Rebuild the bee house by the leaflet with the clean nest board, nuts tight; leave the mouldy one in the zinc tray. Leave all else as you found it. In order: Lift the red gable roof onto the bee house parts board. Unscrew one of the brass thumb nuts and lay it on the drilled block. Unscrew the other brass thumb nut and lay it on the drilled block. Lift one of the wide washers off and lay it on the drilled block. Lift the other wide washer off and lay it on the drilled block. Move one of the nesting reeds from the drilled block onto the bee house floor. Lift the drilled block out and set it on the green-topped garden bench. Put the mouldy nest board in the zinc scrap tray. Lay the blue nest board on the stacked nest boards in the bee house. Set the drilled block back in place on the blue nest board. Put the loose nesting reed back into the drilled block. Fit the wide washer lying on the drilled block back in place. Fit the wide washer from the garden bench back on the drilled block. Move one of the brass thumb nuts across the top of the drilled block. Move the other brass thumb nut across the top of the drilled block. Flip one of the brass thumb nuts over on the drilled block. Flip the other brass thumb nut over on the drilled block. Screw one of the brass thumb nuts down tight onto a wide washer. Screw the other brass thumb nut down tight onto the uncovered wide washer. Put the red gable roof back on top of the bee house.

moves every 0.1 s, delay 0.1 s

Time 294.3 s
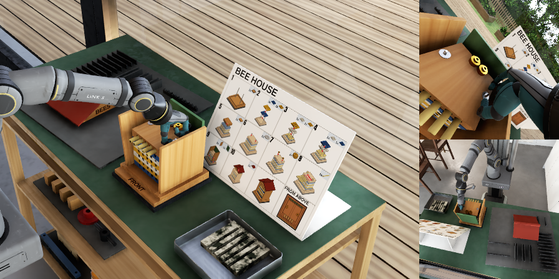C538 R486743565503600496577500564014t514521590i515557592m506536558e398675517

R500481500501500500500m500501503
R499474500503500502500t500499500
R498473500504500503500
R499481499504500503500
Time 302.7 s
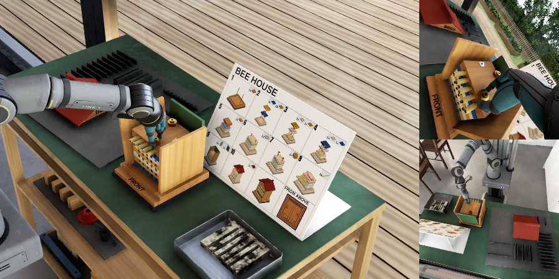C538 R473740563500600500534500594016t513521604i513559605m505538553e397674508

Ri500501500m500498506
R500499500t500499500m500499506
R500490500m500500505
R501481503m500500504
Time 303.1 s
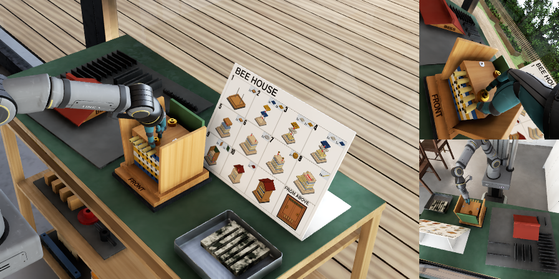C538 R473740563500600500534500594019t513517604i513561605m505536558e397674508

R506479513
R511484526
R515492537
R516496542
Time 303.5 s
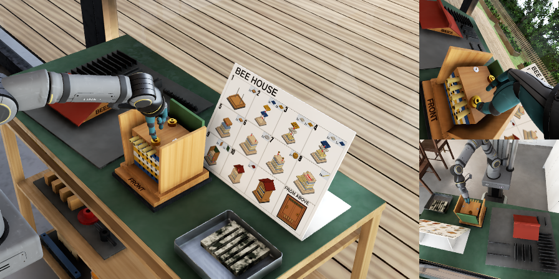C538 R475734567500600500534500594019t513517604i513561605m505536562e398675510

R515498540
R513499534
R508500521
R504500510
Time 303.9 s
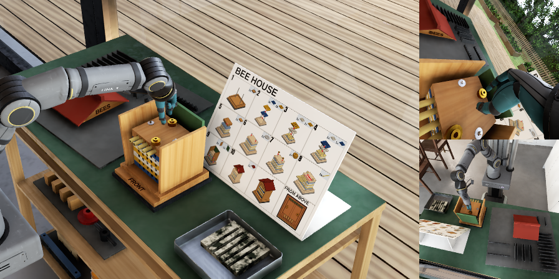C538 R480733581500600500534501594019t513517604i513561605m505536562e407680516

hold
hold
hold
R504507501
R506515503
